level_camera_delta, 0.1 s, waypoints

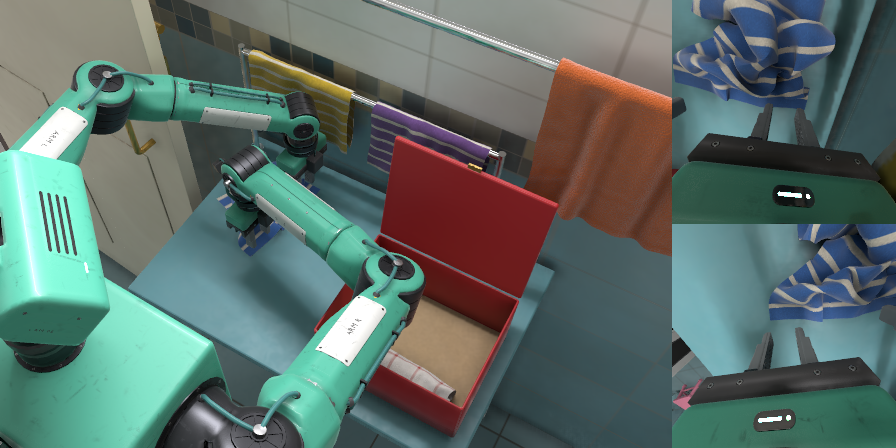R -178 1265 860, 0 100 0, 59 0 81, 34. L -89 1272 996, -1 100 -1, 60 2 80, 33. Base. Camera 1328, -1 82 57, 100 1 0

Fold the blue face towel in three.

R486508513500508500500 L503507502500506500500 B500499500
